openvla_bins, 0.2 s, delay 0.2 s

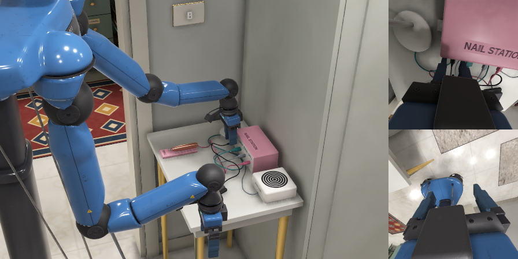R 43 309 1604, 0 82 57, 18 56 -81, 94. L 140 35 2173, 9 81 59, 32 53 -78, 31. Base. Camera 2037, 0 -82 -57

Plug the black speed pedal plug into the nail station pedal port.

128 128 128 128 128 128 255 103 115 109 129 127 129 186 128 128 128
